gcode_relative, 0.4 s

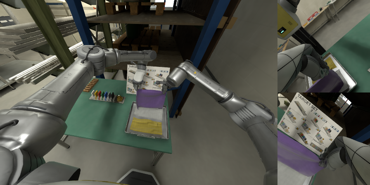R 665 -86 235, 0 0 -100, 100 2 0, 0, tips 17 44 135, 27 53 135, 4 52 136, -11 46 60. L 649 120 247, 0 1 -100, 99 -12 0, 0, tips 17 -41 134, 24 -50 134, 8 -51 135, -11 -47 60. Base. Head 10 44. Camera 139 14 717, 70 13 -70, 18 -98 0

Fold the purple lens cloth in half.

T1 G91 G1 X-21.0 Y-3.0 Z-14.7 A0.0 B0.0 C0.0 S0.4
T2 G91 G1 X-19.6 Y-3.8 Z-14.9
